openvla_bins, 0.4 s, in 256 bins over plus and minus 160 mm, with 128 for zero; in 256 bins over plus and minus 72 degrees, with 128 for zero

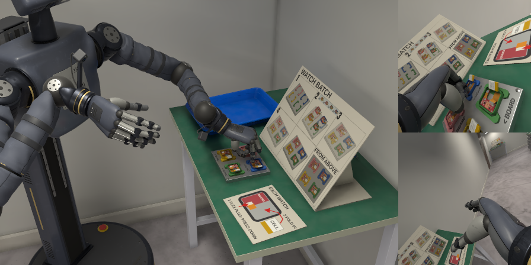R -116 -33 1049, 90 14 41, 31 47 -83, 96, tips 15 -12 123, 21 106 124, 4 106 125, -13 107 122, -28 104 102. L 175 89 1504, 36 81 47, -87 11 48, 0, tips 21 -45 80, 17 -48 124, 6 -43 74, -10 -40 66, -22 -38 60. Base. Camera 933, -4 -84 -54

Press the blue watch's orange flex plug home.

128 128 128 128 128 128 255 128 128 128 128 128 128 128 128 128 128 128 128 128 128 128 124 115 119 128 128 128 0 128 128 128 128 128 128 128 128 128 128 128 128 128 128 128 128 128 128
